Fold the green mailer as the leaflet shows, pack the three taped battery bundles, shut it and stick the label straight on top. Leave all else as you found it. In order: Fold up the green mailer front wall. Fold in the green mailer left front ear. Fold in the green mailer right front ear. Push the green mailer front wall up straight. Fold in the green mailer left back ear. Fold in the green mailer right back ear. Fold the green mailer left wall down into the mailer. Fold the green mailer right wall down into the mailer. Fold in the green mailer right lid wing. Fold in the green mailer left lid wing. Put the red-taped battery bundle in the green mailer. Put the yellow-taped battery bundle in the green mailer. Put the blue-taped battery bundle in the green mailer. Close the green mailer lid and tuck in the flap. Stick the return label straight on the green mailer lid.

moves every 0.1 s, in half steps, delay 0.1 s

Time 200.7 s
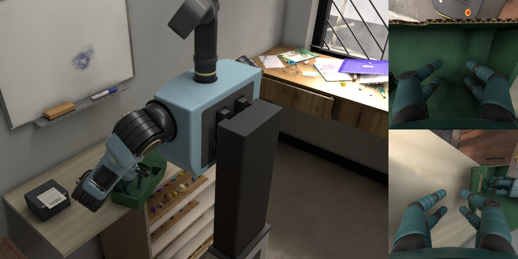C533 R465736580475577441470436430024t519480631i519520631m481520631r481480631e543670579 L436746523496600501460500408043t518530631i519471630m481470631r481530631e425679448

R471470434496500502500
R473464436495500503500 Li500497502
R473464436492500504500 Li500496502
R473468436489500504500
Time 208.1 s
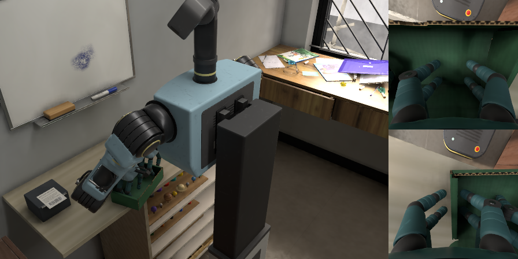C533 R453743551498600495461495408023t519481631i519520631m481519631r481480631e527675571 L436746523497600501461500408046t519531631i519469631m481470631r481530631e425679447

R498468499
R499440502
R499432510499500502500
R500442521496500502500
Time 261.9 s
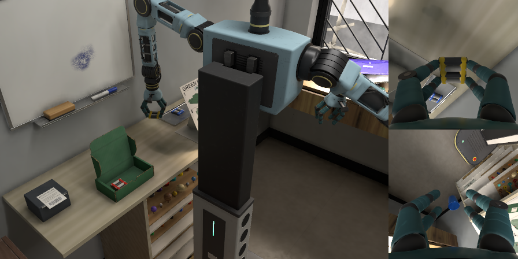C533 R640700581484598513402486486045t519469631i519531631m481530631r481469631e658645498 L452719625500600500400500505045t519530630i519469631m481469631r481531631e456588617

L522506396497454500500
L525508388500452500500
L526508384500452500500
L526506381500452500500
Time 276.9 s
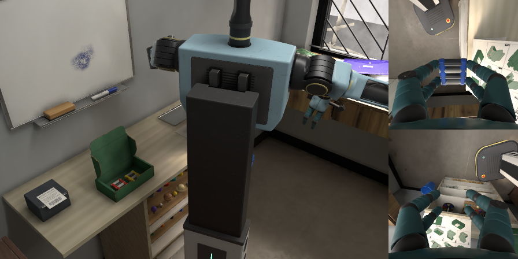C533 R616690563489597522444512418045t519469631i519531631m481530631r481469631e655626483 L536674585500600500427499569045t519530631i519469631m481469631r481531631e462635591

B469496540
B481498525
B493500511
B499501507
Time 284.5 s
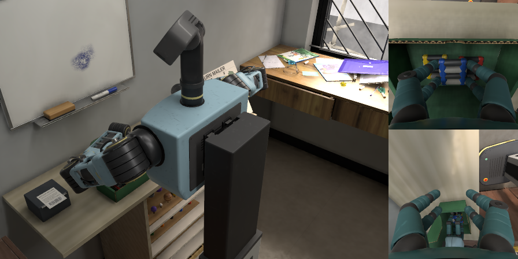C533 R472719572476597497558512420045t519469631i519531631m481530631r481469631e561654581 L428742539500600500436500423045t519530631i519468631m481469631r481531631e413676464

hold
hold
Rm500499499 L500500497t500489498i500519495m500520494r500481494
Rt500504499i500494499m500493498r500506499 Lt500496500i500507499m500507499r500493499
Rt500502500i500498500m500498500r500502500 Lt500501500i500499500m500499500r500501500
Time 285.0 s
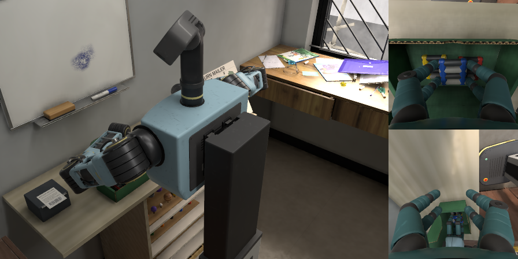C533 R472719572476597497558512420045t519469631i519531631m481530631r481469631e561654581 L428742538500600500436500423046t519530631i519468631m481469631r481531631e412676464

Rt500505499i500492499m500492499r500508499 Lt500503500i500497500m500497500r500503500
Rt500499501i500500501m500501501r500500501 Lt500504500i500495500m500495500r500504500
Rt500500501m500502501
Rt500499501 Lt500503500i500498500
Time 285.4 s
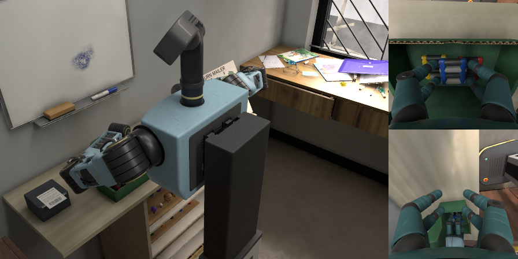C533 R472719572476597497558512420037t519472631i519526631m481525631r481474631e561654581 L428742538500600500436500423053t519534631i519465631m481466631r481534631e412676464

Ri500502500r500498500
Rm500501500
Lr500501500
L501492496
L507454488
L512414476
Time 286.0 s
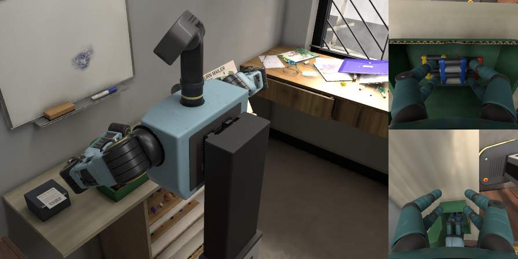C533 R472719572476597497558512420040t519472631i519528631m481528631r481472631e561654581 L428742538500600500436500423056t519536631i519463631m481464631r481536631e412676464

L515394450500504500500
L515400426503510500500
L504424420504522501500
L493450427507534501500
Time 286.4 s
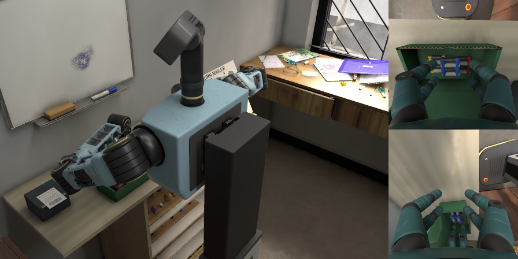C533 R472719572476597497558512420040t519472631i519528631m481528631r481472631e561654581 L430728532499600501434501425056t519536631i519463631m481464631r481536631e407673459

L483472442510544501500
L479484454510548501500
L478490461510548501500
R497496495503500500500 L477492465510548501500
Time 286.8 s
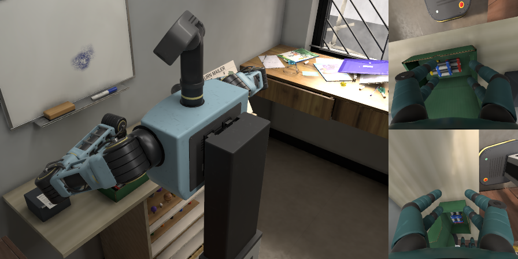C533 R472719571476597497558512420040t519472631i519528631m481528631r481472631e561654581 L429721522500600508420504441056t519536631i519463631m481464631r481536631e400671447

R471474481512494502500 L474494468512548502500
R441452464523488504500 L475496471513548500500
R418432452532484506500 L473498473513548500500
R407426446535484505500 L472498474513548500500
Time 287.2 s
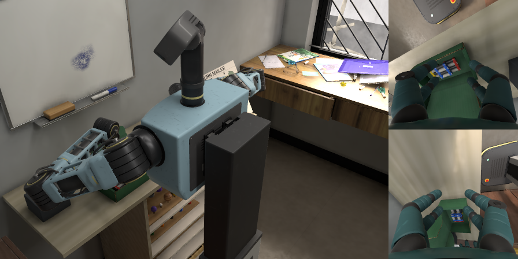C533 R468716570475597501560516422040t519472631i519528631m481528631r481472631e557657581 L425720518502599514407507465056t519536631i519463631m481464631r481536631e397669438

R403424445535484505500 L471500476513548500500
R404426443535484505500 L472502477513548500500
R404430438532484506500 L471504478514548502500
R403438432526488506500e348502488 L470506480514546502500
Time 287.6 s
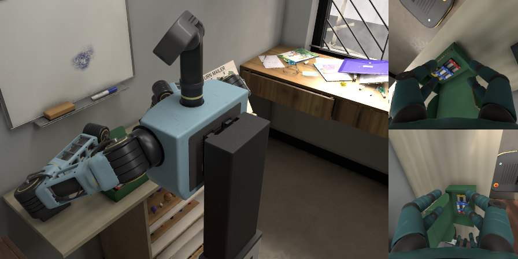C533 R453704561472594517566532433040t519472631i519528631m481528631r481472631e537667582 L420720514507598520401508493056t519536631i519463631m481464631r481536631e395666430

R404450425517490504500e351472488 L470506483514546502500
R403460419510494503500e358448486 L469508484512548502500
R403470416506496502500e364444475 L467510486512548502500
R409476419e379450464 L468512489513548503500
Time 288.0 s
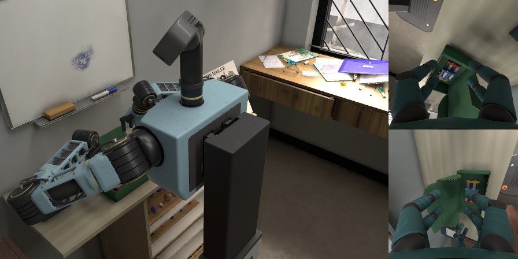C533 R436695550468591526570541441040t519472631i519528631m481528631r481472631e512665581 L415721511512596525402507520056t519536631i519463631m481464631r481536631e394664423

R438484440e416466469 L468512489514548502500
R469490466 L468512489514548502500
L469512490514548502500
L472510493513544503500
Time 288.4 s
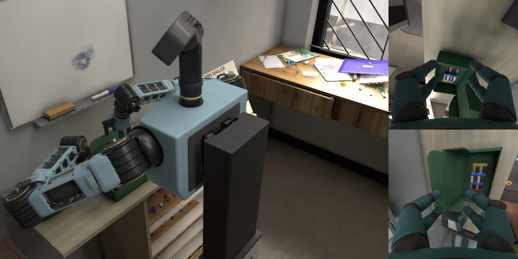C533 R424692539468591528570542442040t519472631i519528631m481528631r481472631e496658576 L409723510519594528412504546056t519536631i519463631m481464631r481536631e394663418

L480506496509532502500
hold
hold
hold
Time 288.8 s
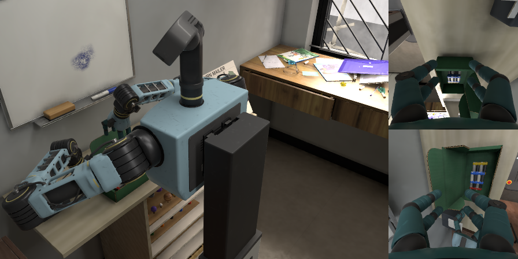C533 R424692539467591527570542442040t519472631i519528631m481528631r481472631e496658576 L405725509524593529423500564056t519536631i519463631m481464631r481536631e394662417

hold
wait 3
R503498503 L504500501
hold
hold
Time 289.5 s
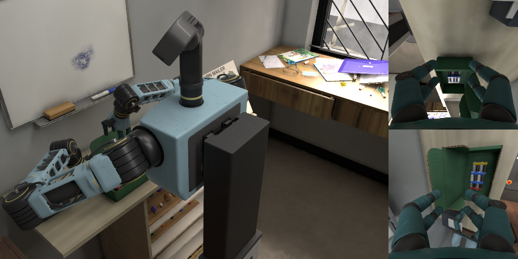C533 R424692539467591527570542442040t519472631i519528631m481528631r481472631e496658576 L405725509524593529423500564056t519536631i519463631m481464631r481536631e394662417

hold
hold
R467498517506500505500 L515532526t500511500i500490500m500490500r500510500
R435498531511500512500 L528560547
R422510544514500517500 L528570547t500509500
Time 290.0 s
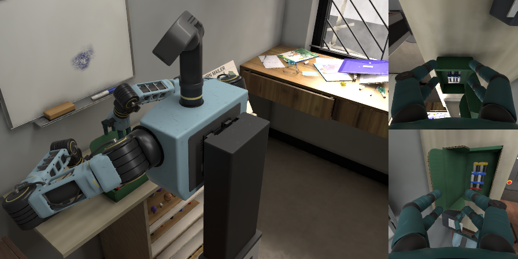C533 R423692540467590527570543442040t519472631i519528631m481528631r481472631e496658576 L406726509524593529423500564059t519538631i519462631m481463631r481537631e394663418

R432526545515500520500 L520558529
R459540531513500519500 L508534512502500501500
R484548513511500515500
R499538502
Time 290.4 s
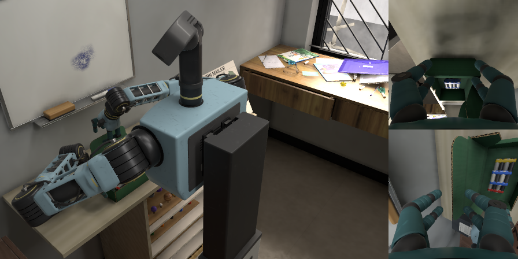C533 R411695547459585534565553446040t519472631i519528631m481528631r481472631e494657574 L409735516524593529423500564076t519546631i519454631m481454631r481545631e396668425

L506510499r500501501
Lm500498501
hold
Lm500497501
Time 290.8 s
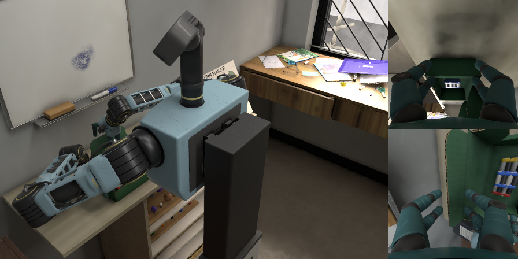C533 R410700547456582537563557448040t519472631i519528631m481528631r481472631e495660574 L409735516525592530423500564076t519546631i519454631m481455630r481546631e396668425

hold
Rt500506500i500495500m500494500r500505500
Lr500501500
Ri500495500 Lm500496501
Rt500506500i500495500m500494500r500505500
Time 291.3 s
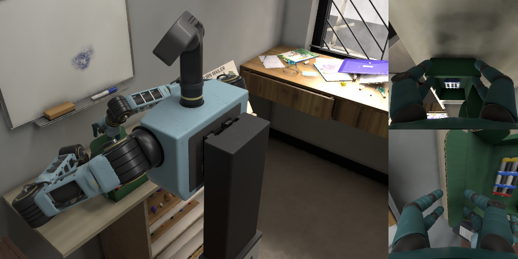C533 R410700547456582537563557448034t519476631i519526631m481525631r481474631e495660574 L409735516525592530423500564076t519546631i519454631m481455631r481546631e396668425

Rt500506500i500495500m500494500r500505500
Ri500495500m500494500 Lr500502501
Rt500506500i500495500m500494500r500505500 Lm500495500
Rt500506500i500495500m500494500r500505500
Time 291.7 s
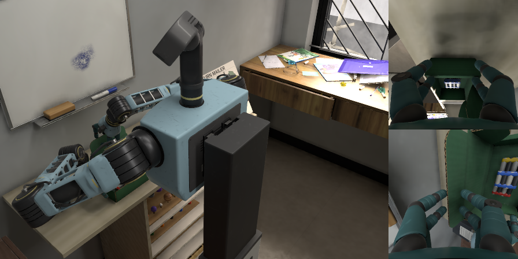C533 R410700547456582537563557448022t519482631i519520631m481518631r481479631e495660574 L409735516525592530423500564076t519546631i519454631m481455631r481546631e396668425

Rt500506500i500495500m500494500
R503500503t500506500i500495500m500494500r500505500 Lr500503500
Rt500506500i500495500m500499500r500505500
Rt500500499i500495500 Lm500494500
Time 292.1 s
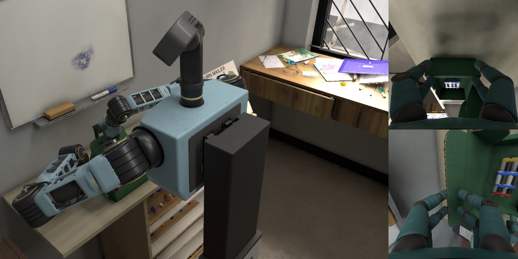C533 R410700547456582537563557448010t519488632i519515631m481513632r481484631e495660574 L409735516525592530423500564076t519546631i519454631m481455631r481546632e396668425

Ri500495500r500505500
Rt500499499i500500499m500499499r500505500
Rt500502500i500498499m500497499r500501500 Lr500503499
Rt500506498i500492497m500491497r500506497 Lm500493500
Rt500510496i500485494m500485494r500511494
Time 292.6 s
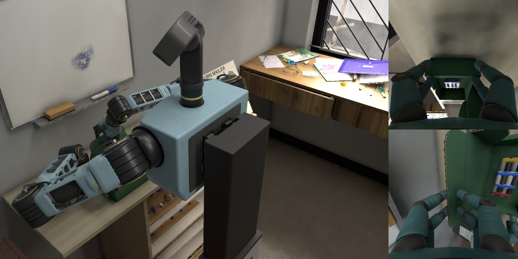C533 R410700547456582537563557448008t519488631i519513631m481513632r481489632e495660574 L409735516525592530423500564076t519546631i519454631m481455631r481546631e396668425

Rt500511495i500482492m500482492r500515492 Lr500503500
Rr500513494
hold
R502498501m500485493 Lm500493499
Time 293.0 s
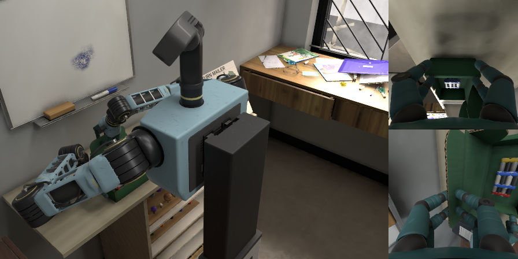C533 R410700547457582536563557447002t519492630i519510630m481510631r481492629e495660574 L409735516525592529423500564076t519546631i519454631m481455631r481546631e396668425

Lm500492499
hold
Lr500503500
Lm500495500
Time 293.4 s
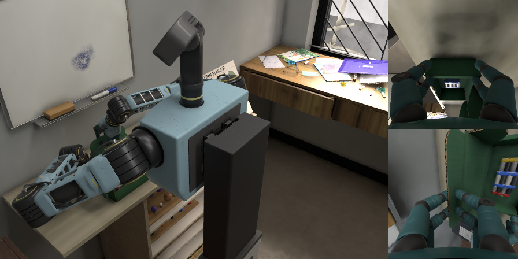C533 R410700547457582536563557447002t519492630i519510630m481510631r481492629e495660574 L409735516524592530423500564076t519546631i519454631m481451631r481547631e396668425

Lm500496500
R499500504505500507500
R491506511511500515500
R484512516516500521500 Lm500497501
R482518519518500523500e504504501
R483526517516500518500e499494502 Lm500498501r500502501
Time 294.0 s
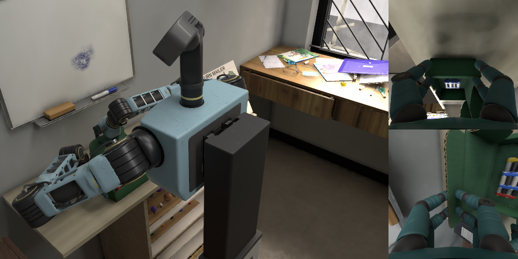C533 R409700548452578540560562450002t519492630i519510630m481510631r481491630e495660574 L409735516524592530423500564076t519546631i519454631m481452631r481547631e396668425

R488534514e496490502
R496540507i500487494m500487494
R506542499503500503500i500489496m500490496r500513494 Lm500498500
R511546493i500492497r500514493 Lr500501500
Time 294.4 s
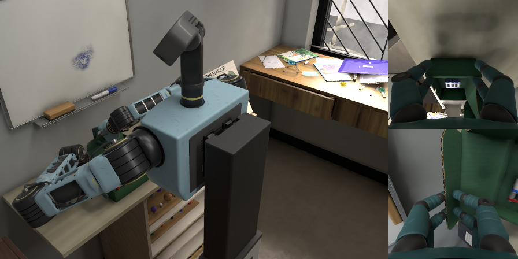C533 R406704551446571545555570455000t519490630i519506628m481506628r481490630e495659574 L409735515525592530423500564076t519546631i519454631m481452631r481547631e396668425

R515548492i500495499m500495499r500515493e500506497 Lm500499500
R514544493i500493497m500493497e497496500
R509532495i500491495m500491495r500514494e496490502
Ri500488493m500489493 Lr500501500
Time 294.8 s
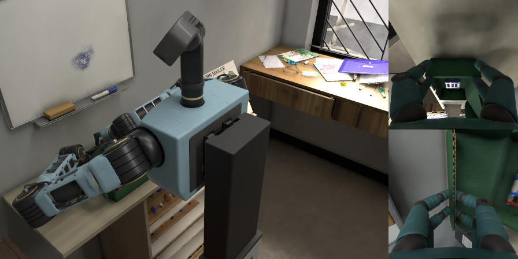C533 R408709549445570546554571455000t519490630i519505629m481505629r481490630e495660574 L409735515524592530423500564076t519546631i519454631m481452631r481547631e396668425

Lm500500501
Lr500501500
Rt500509497m500487493r500512495 Lm500501500r500500501
R506510499t500507498i500490495m500490495r500509497
R508500496495500496500t500502499i500496498m500497498r500503499 Lm500501500
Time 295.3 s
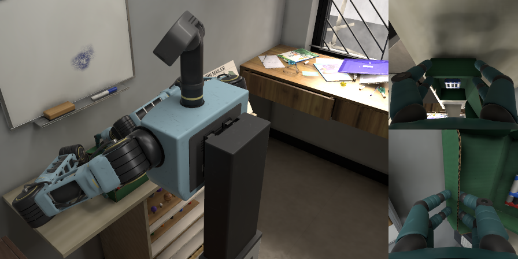C533 R408711549445569546554572456000t519490630i519506629m481506629r481490630e494659574 L409735515525592530423500564076t519546631i519454631m481452631r481547631e396668425

R512490495494500495500t500499500i500501500m500501500r500499500 Lm500502501r500499500
R514482493494500495500t500497500i500503500m500503500r500497500
R512476495495500493500t500495500i500505500m500505500r500495500
R511474493495500493500t500482500i500520501m500520501r500482500
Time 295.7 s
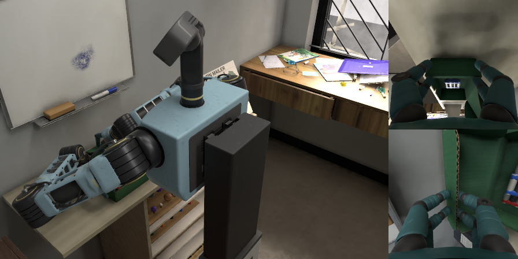C533 R409709548446571545555570454003t519488630i519507630m481507629r481488630e495658575 L409735515524592530423500564076t519546631i519454631m481452631r481547631e396668425

R508474496494500492500t500472499i500529501m500529501r500471500 Lm500503501
R495494506489500485500t500478500i500526501m500526501r500478500
R482518519481500476500t500488500r500487500 Lm500504501
R479534519475500471500t500498501 Lr500499501
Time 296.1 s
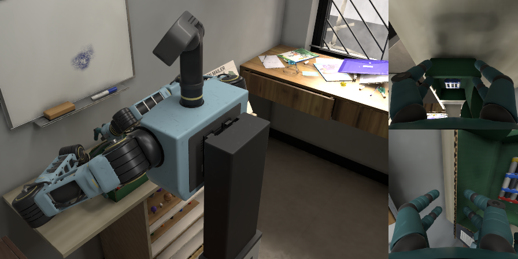C533 R410706548450575543558566452050t519464630i519530631m481530631r481466631e495656575 L409735516525592530423500564076t519546631i519454631m481452631r481547631e396668425

R488538514470500467500 Lm500504501r500498501
R504534501470500467500
R519526487469500466500i500501500 Lm500505501
R535510474470500464500
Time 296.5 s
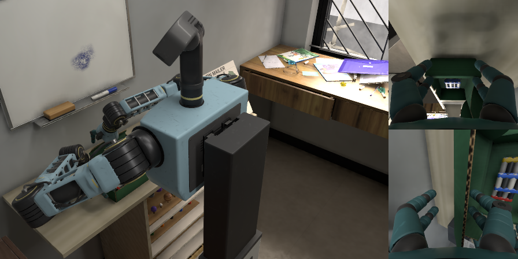C533 R408712550464588530568547443059t519462631i519538631m481538631r481462631e492657573 L409735515525592530423500564076t519546631i519454631m481452631r481547631e396668425

R545492465470500464500
R552482460470498464500 Lm500506501
R554478457470500464500 Lr500497501
R553478458470500464500
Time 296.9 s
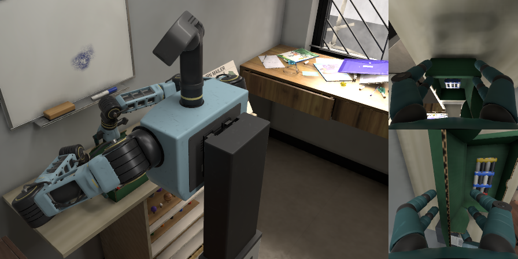C533 R414712544483597515575522438060t519462631i519538631m481538631r481462631e491657572 L409735515525592530423500564076t519546631i519454631m481452631r481547631e396668425

R552482460468500463500
R550486461468500463500 Lm500507500r500497500
R549492463468500463500
R548500464471500463500 Lr500496500
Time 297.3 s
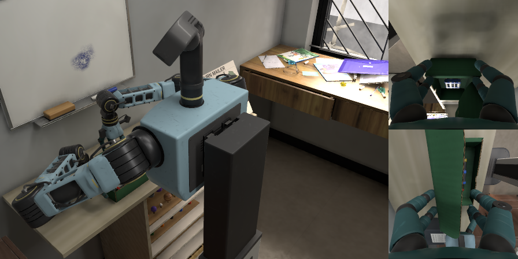C533 R423709537503600497577496436060t519461631i519538631m481538631r481461631e490657572 L409735515525592530423500564076t519546631i519454631m481452631r481547631e396668424

R545508465471498463500
R543520468470498464500t500502499r500502501 Lm500508501
R539530472471500466500 Lr500496501
R528526479478500474500i500496500m500495500r500505500
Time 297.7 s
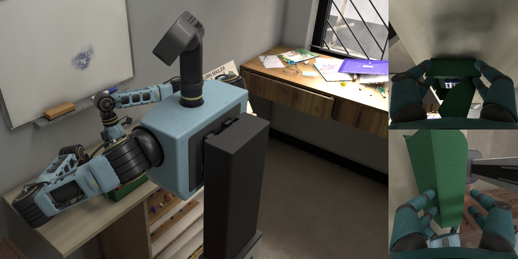C533 R430710531523595481573470439062t519460631i519538631m481538631r481460631e489660569 L409735516525592530423500564076t519546631i519454631m481452630r481547631e396668424

Rt500506500i500491499m500491499r500511499 Lm500509501
R508506496t500504500i500493500m500493500r500509499 Lr500495501
Ri500497500m500498500r500506500 Lm500509502
Ri500502500m500502500r500501500
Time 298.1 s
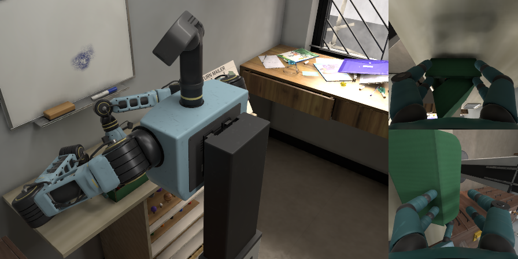C533 R434713528534590472569456443051t519465631i519532631m481532630r481465631e488663567 L409735515525592530423500564076t519546631i519454631m481452631r481547631e396668424

Rt500499500i500504500m500504500 Lm500510502
R498508506t500498500r500499500 Lr500494501
R490520512502500501500t500496500i500505500m500505500r500497500 Lm500510501
R482532519t500495500i500506500m500506500r500494500
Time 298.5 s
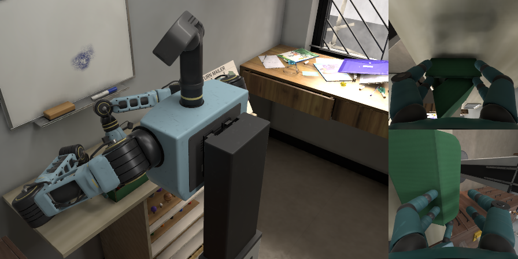C533 R434713528534590472569456443053t519464631i519534631m481534630r481465631e488663567 L409735515525592529423500564076t519546631i519454631m481453631r481548631e396668425

R477540525503500503500t500495500i500506500m500507500
R479534522m500505501r500494501 Lm500510501r500493501
R488522514r500495501
Rr500495501
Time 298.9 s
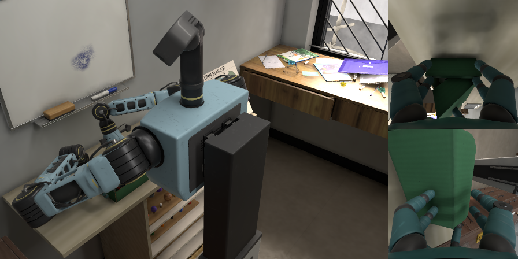C533 R430718531533590473570457442064t519459631i519540631m481540631r481461631e486663565 L409735515525592529423500564076t519546631i519454631m481453631r481548631e396668425

Lm500511501r500493501
Lm500511500r500492501
Rt500500501
R503502503500500500500
R506504499505500507500r500499500 Lm500511500
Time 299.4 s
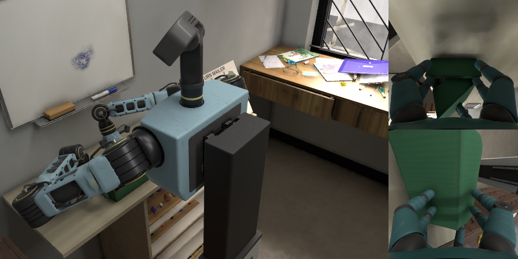C533 R429719532532591473570458442066t519459631i519541631m481542631r481457631e486663564 L409735515525592530423500564076t519546631i519454631m481454631r481547631e396668425

R508508496510500513500
R511510493515500520500 Lr500491500
R511512493516500521500r500500499
R508516496518500523500r500501500 Lm500509501
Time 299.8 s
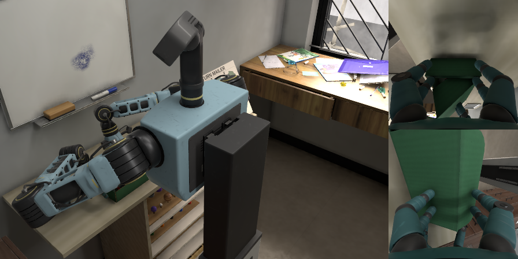C533 R430721531525595479573467440066t519459631i519541631m481542631r481457631e488663566 L409735515525592530423500564076t519546631i519454631m481455631r481547631e396668424

R503522500519500524500
R498524506517500520500r500501500
R491524511511500515500i500500501r500501500 Lm500508501
R487522515506500508500
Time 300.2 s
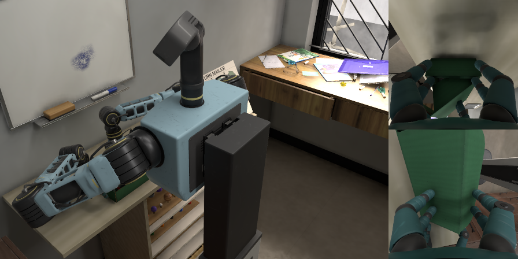C533 R430724531513599489576483437067t519459631i519542631m481543631r481458631e491664569 L409735515525592530423500564076t519546631i519454631m481455631r481545631e396668425

R487522515503500505500t500499499m500498499 Lr500494501
R488520514503500505500t500500499m500498499r500502500
R491518511503500505500t500504500i500491500m500492500r500507500 Lm500507501r500495501
R495514509505500507500t500506500i500488500m500489500r500509500
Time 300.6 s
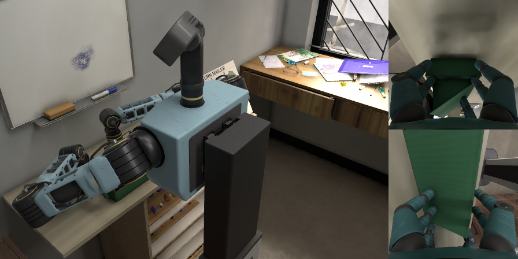C533 R428727533510599492576487437070t519459631i519545631m481545631r481459631e491665569 L409735515525592530423500564076t519546631i519454631m481455631r481545631e396668425

R498510506505500507500
R502512504506500508500m500491500 Lm500506502r500495501
R504514501509500511500t500501500i500494500m500495500r500502500 Lr500496501
R507516498510500513500t500499500i500496500m500498500r500500501 Lm500505502
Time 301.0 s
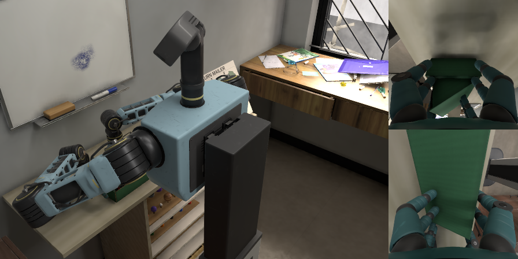C533 R427728533506600495577492437062t519463631i519541631m481541631r481464631e492665569 L409735515525592530423500564076t519546631i519454631m481455631r481545631e396668425

R509514495511500515500t500497500i500498500m500499500r500498500 Lm500505501
R512512495508500512500m500500501r500497500 Lr500497500
R514510493508500509500i500499500
R514508493t500498500m500499500r500498500 Lm500504500
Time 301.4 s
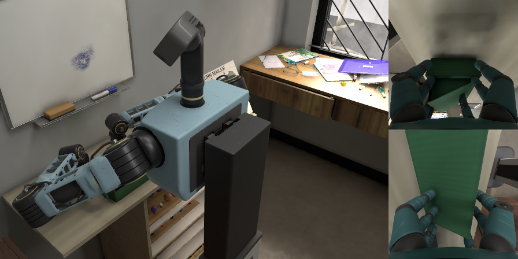C533 R428730532498600501577502436066t519460631i519543631m481543631r481461631e494666571 L409735515525592529423500564076t519546631i519454631m481455632r481545631e396668425

R514506493503500503500m500499500 Lr500498500
R512506495503500503500i500498500
R514506493t500503500i500496500m500497500r500504500 Lr500499500
R522504487498500499500t500506500i500493500m500494500r500508500 Lr500500501
